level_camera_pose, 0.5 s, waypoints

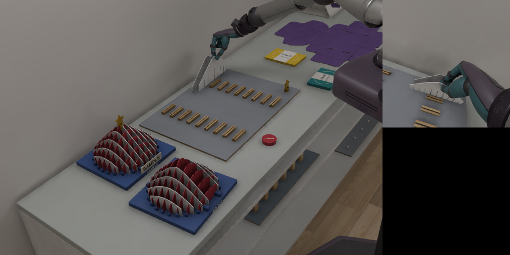R 40 860 1734, -36 92 -18, -74 -16 65, 0, tips 15 39 125, 24 52 126, 6 53 126, -10 41 61, -21 40 55. Base. Camera 997, -4 57 82, 100 7 0
R510715683464592482426484565000t500500500i500500500m500500500r500500500l500500500 B500500500

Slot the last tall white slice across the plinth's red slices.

R510715683464592482426484566000t501505498i500498500m500498499
